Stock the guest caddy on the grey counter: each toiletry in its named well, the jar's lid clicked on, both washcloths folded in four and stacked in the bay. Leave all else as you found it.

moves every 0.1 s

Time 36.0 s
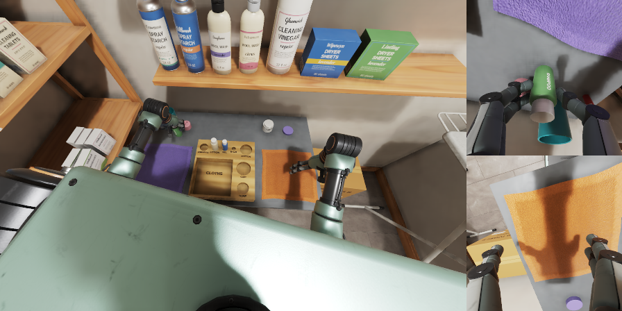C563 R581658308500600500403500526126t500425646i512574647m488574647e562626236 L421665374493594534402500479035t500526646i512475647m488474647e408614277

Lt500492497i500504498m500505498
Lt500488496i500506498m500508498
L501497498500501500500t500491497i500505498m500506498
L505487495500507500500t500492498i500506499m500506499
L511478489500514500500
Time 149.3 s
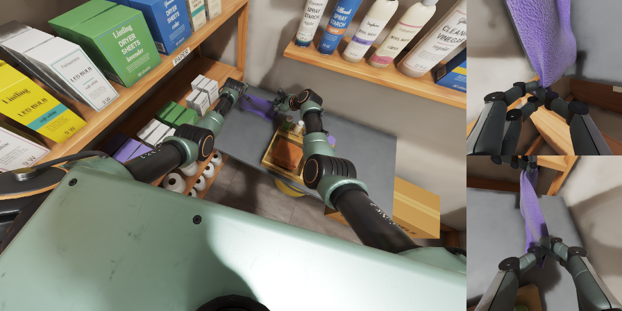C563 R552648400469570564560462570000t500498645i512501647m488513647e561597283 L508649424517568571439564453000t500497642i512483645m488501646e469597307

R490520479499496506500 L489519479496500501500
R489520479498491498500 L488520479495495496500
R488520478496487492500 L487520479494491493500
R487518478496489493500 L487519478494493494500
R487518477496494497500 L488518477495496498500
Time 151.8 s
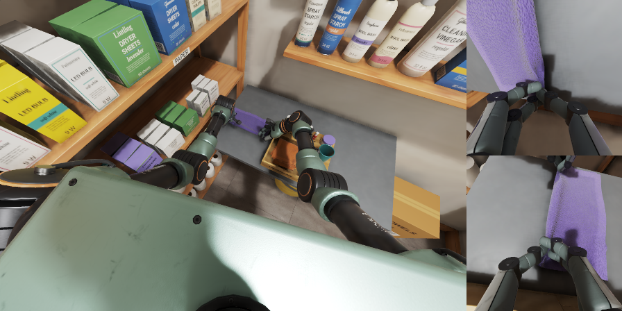C563 R536673370448580528528486595000t500498645i512501647m488513647e558604277 L491673394502591541439533428000t500496642i512488643m488500646e464610295

Rt500476500i500526500m500515500 Lt500526503i500484503m500477501
R499496495t500470500i500531500m500521500 L498497497t500531503i500481503m500472501
R497489486501500502500t500471501i500527501m500521501 L496490492i500486502
R496481477501499504500t500485500m500511500 L494481488t500518501m500483500
R503469470501497505500 L497469493500501500500
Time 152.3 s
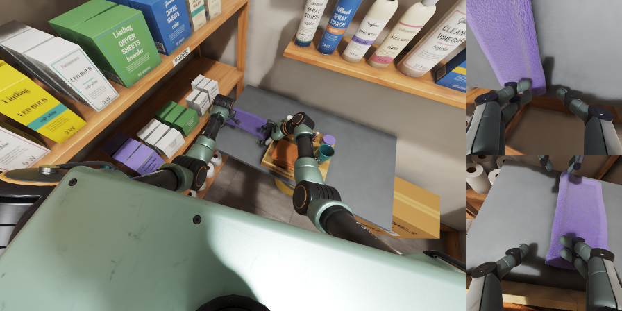C563 R535667363444578528528486595050t500466645i512532647m488533646e556610270 L489668390502591541439533428042t500530645i512470647m488471647e463613291

R512458466500496507500 L501459502
R517453465499497503500 L504453507
R518451464498499497500 L504451506500500501500
R514457466499501494500 L503457503
R508467471500503495500 L501466502500499500500
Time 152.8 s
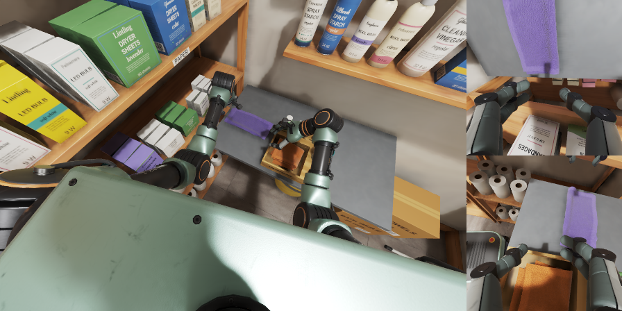C563 R543645346445579526526486596051t500465645i512533647m488534646e557619256 L490646393502591541438533429047t500533645i512469647m488468646e466610295

R504479481500503497500 L500478502
R501491492 L500491500
hold
hold
hold
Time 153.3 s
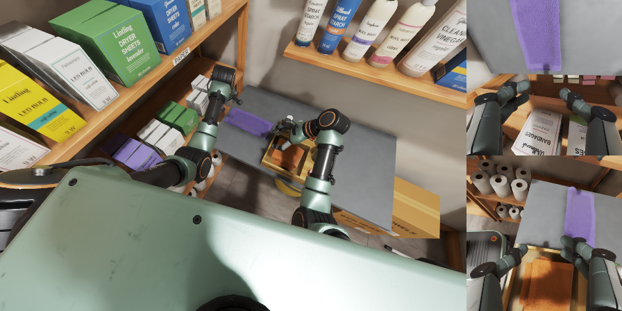C563 R544640342448580528528486595051t500465645i512533647m488534646e555620253 L491641394501591541439533428047t500533645i512469647m488468646e467608296

R500499499
B500499499
B498497492
B496495479
B492492465
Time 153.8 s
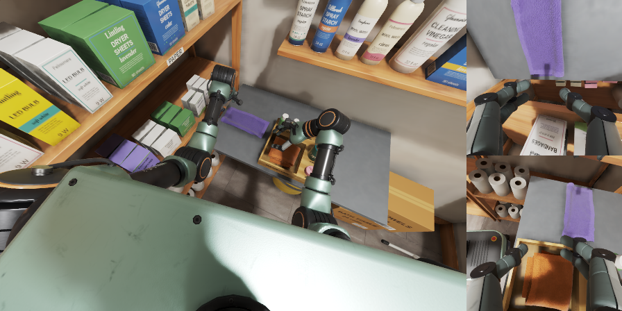C563 R545640342448581528528486595051t500465645i512533647m488534646e556620254 L491641393502591540439533428047t500533645i512469647m488468646e466608296

B489488452
B487486443
B485484433
B484483429
B483483427
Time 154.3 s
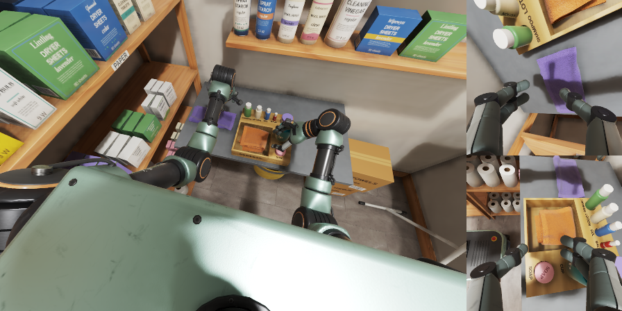C563 R544640342447580528528486595051t500465645i512533647m488534646e554620256 L491641394501591541439533428047t500533645i512469647m488468646e464608296

B483483426
B484483429
B486485435
B488487445
B490489454
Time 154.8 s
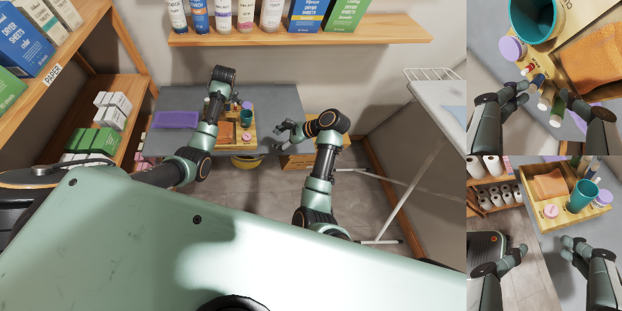C563 R544640342447580528528486595051t500465645i512533647m488534646e554620255 L491641394501591541439533428047t500533645i512469647m488468646e465608297

B493492468
B495495480
hold
hold
hold
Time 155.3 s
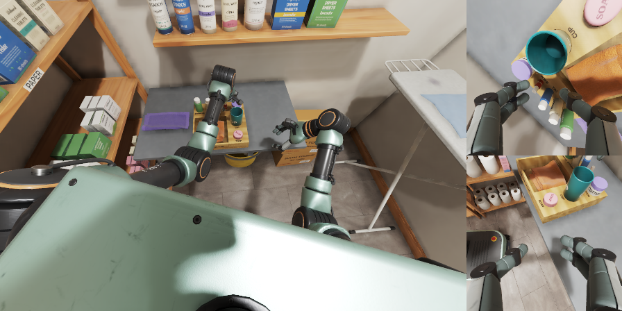C563 R544640342447580528528486595051t500465645i512533647m488534646e556620253 L491641394501591541439533428047t500533645i512469647m488468646e467608297

hold
hold
hold
hold
hold
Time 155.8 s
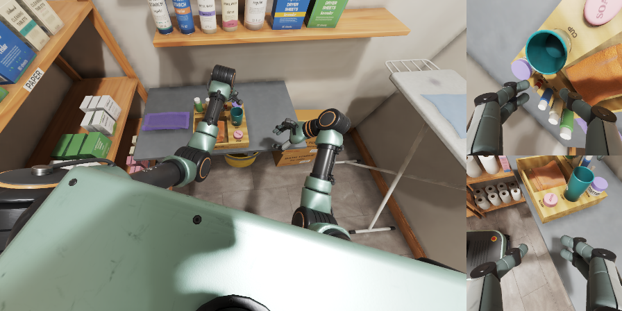C563 R544640342447580528528486595051t500465645i512533647m488534646e556620253 L491641394501591541439533428047t500533645i512469647m488468646e467608296

L485499498500505501500
L469500497499510503500
L453507496499514504500
L442514495498517505500
L438517496497517505500
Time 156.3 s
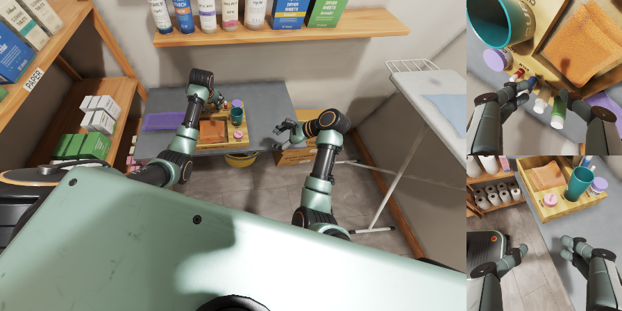C563 R545640342447580528528486595051t500465645i512533647m488534646e556620253 L469645392504593538422526444047t500533645i512469647m488468646e452613296

L437517498496517505500
L441516499496515505500
L444515500496514505500
L447513501496513505500
L449512503496511505500
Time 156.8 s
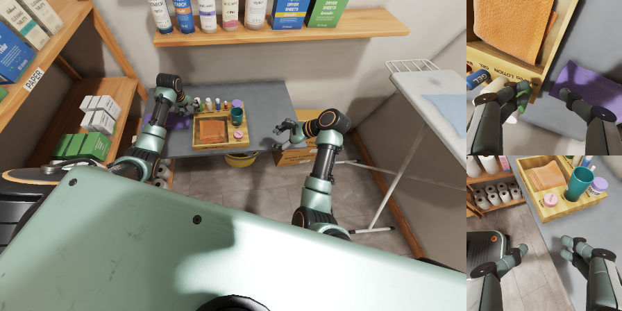C563 R545640342447580528528486595051t500465645i512533647m488534646e556620253 L438654392505596529407515465047t500533645i512469647m488468646e426611296

L444511504496512506500
L440510506497513505500
L438510507498514505500
L439511507500514504500
L452514506501511503500
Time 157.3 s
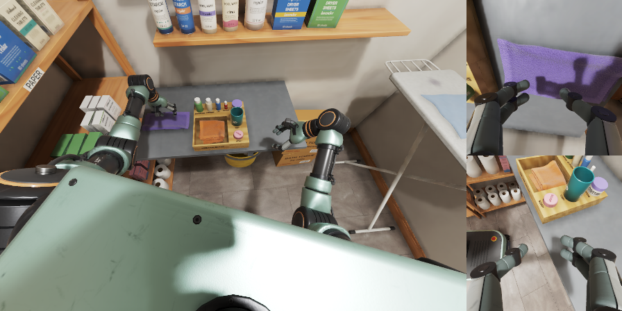C563 R545640342448580528528486595051t500465645i512533647m488534646e556620253 L406661396503597524401506488047t500533645i512469647m488468646e412601301

L470515504501507502500
L486509501
L496502499500501501500
hold
hold
L501498499
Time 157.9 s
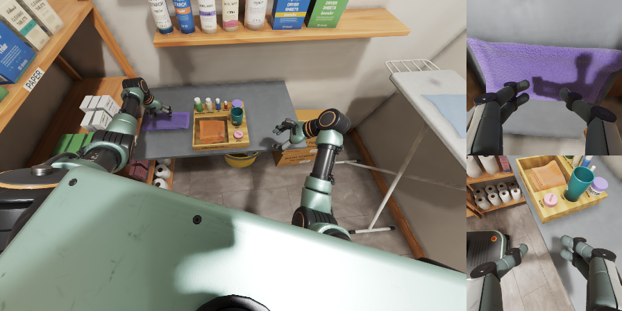C563 R545640342448581528528486595051t500465645i512533647m488534646e556620253 L400665397503597524400505493047t500533645i512469647m488468646e411598304

hold
hold
L502497499
hold
L501498499
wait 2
L503508499
